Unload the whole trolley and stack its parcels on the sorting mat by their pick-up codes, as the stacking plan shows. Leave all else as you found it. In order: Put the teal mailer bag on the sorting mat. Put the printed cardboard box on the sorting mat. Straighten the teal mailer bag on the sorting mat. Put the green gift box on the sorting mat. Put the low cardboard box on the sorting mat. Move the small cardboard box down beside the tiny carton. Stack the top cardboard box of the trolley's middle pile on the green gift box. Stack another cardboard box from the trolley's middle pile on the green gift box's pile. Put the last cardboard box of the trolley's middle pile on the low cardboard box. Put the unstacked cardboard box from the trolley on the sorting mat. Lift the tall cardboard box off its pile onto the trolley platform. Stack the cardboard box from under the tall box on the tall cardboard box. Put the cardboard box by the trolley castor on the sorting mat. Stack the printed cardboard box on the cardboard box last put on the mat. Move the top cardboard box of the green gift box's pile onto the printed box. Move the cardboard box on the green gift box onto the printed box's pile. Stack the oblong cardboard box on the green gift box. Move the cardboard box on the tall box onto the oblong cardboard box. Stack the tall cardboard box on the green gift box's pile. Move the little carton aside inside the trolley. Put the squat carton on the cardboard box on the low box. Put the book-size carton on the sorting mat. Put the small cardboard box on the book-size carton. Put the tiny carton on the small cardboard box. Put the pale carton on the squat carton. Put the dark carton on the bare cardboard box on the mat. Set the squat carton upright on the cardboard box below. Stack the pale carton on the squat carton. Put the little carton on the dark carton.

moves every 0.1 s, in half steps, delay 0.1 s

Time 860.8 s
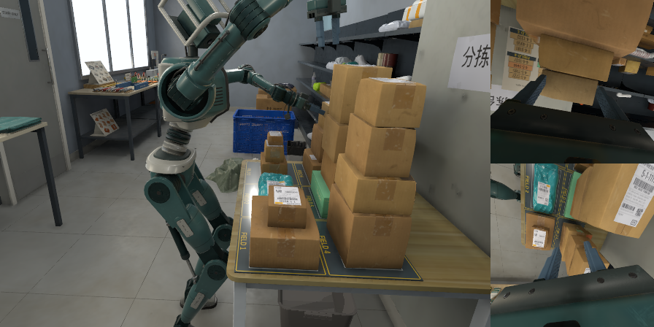C520 R563496511518598504589482542044e500481472 L587565623594534501499500600105e496531685

L458488500
L467490500
L479488501499498502500
L491482500496496503500
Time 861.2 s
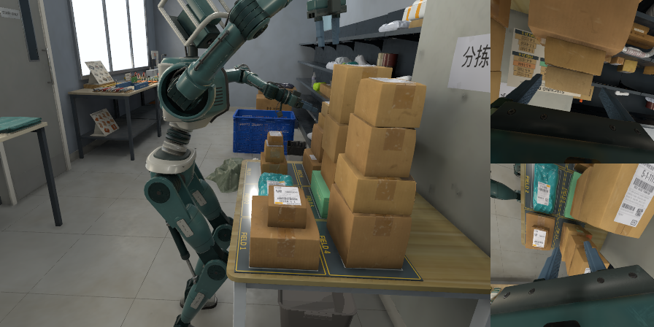C520 R563496511518598504589482542044e500481472 L579563623594534501499500600110e492531687

L494478499493492505500
L493480501491488509500
L489486499487482514500
L485492499483478516500
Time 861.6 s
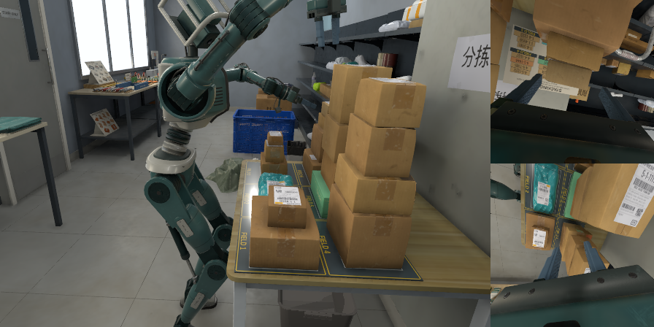C520 R563496511518598504589482542044e500481472 L576558623592539506491505599110e494529687

L480496499482474518500
L480500499482474518500e523476484
L483500498482474518500e524478483
L480500499482474518500
